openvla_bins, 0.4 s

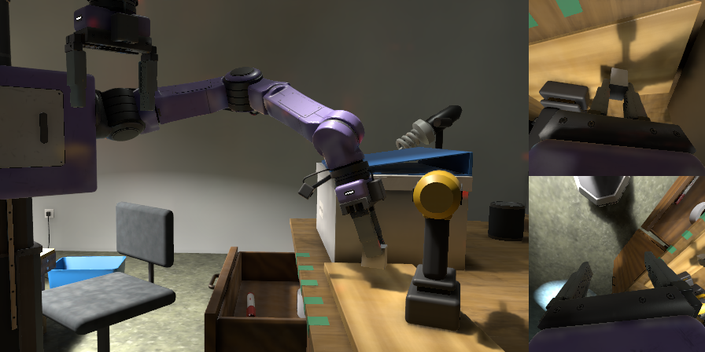R -217 -109 656, -1 100 9, 72 -5 69, 94. L 196 127 807, 30 95 -5, 41 -8 91, 27. Camera 1100, 1 -100 -9

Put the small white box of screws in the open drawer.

128 128 128 128 128 128 255 61 130 142 128 118 126 62
